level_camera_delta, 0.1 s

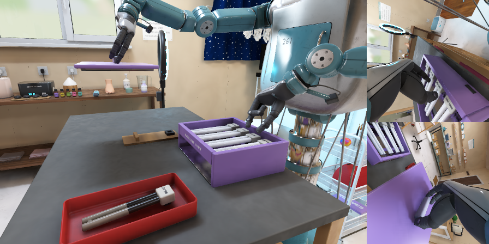R -206 -6 655, -45 88 -16, 35 0 -94, 59, tips 17 10 125, 23 89 125, 2 80 125. L 200 180 545, -49 86 -17, 33 0 -94, 19, tips 15 -23 124, 15 -69 125, 7 -45 63. Base. Camera 1100, 0 30 96, 100 0 0

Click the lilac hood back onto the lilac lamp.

R501499500500500500485t503532494i497470496m502498500 L500476500500500500501t500501500i500499500m500500506
